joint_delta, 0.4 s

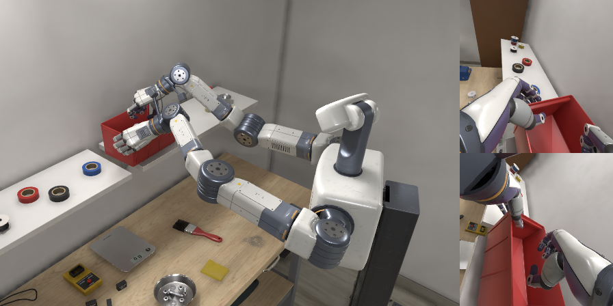R joints 84 13 -21 49 -136 82 147, 783 -191 530, 29 -5 -96, 72 66 19, 19, tips 17 23 106, 17 71 108, 6 43 75, -10 40 66, -22 39 60. L joints 99 -11 -87 40 39 -77 142, 800 -69 513, 73 -34 -59, -39 -92 6, 26, tips 15 -24 124, 21 -64 126, 4 -66 125, -12 -67 122, -28 -71 109. Torso joints 825. Base. Camera 94 1124 1327, 22 -82 -54, -96 -29 5

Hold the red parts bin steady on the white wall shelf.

R525489475412521494484501t500500500i501500499m500500500r500500500l500500500 L506499482498516506506484t499493500i500511500m500508500r500508500l500509500 B500500500
